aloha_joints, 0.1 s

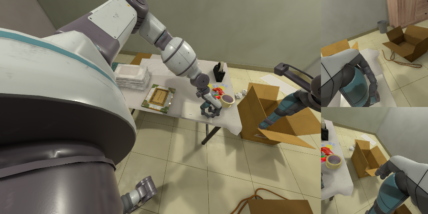R joints 113 27 -73 120 -132 103 -99, 679 53 282, 0 0 -100, 100 0 0, 119, tips 21 -14 152, 30 130 154, 6 130 155. L joints -41 122 40 106 126 -16 -27, 663 254 18, -18 -20 -96, -74 67 0, 0, tips 24 -46 133, 28 -63 135, 8 -55 84. Torso joints 288. Camera 211 66 609, 29 54 -79, 88 -47 0
[-0.717, 2.122, 0.694, 1.842, 2.201, -0.277, -0.465, 0.00, 0.024, -0.046, 0.133, 0.028, -0.063, 0.135, 0.008, -0.055, 0.084, 1.974, 0.464, -1.267, 2.086, -2.313, 1.794, -1.729, 1.00, 0.021, -0.014, 0.152, 0.030, 0.130, 0.154, 0.006, 0.130, 0.155, 0.288]

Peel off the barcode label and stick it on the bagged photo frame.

[-0.695, 2.120, 0.684, 1.851, 2.196, -0.285, -0.452, 0.00, 0.024, -0.049, 0.132, 0.028, -0.060, 0.133, 0.008, -0.055, 0.083, 1.974, 0.464, -1.267, 2.087, -2.313, 1.794, -1.729, 1.00, 0.021, -0.014, 0.152, 0.030, 0.130, 0.154, 0.006, 0.130, 0.155, 0.288]
